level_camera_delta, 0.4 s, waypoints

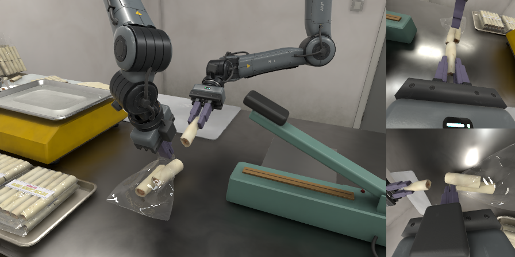R -61 352 604, 22 87 44, -39 49 -78, 2. L 12 343 755, -35 51 -79, -91 0 41, 19. Base. Camera 433, 0 43 90, 100 -1 0

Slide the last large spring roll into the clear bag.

R475446453477500511498 L500500500500500500498 B500500500
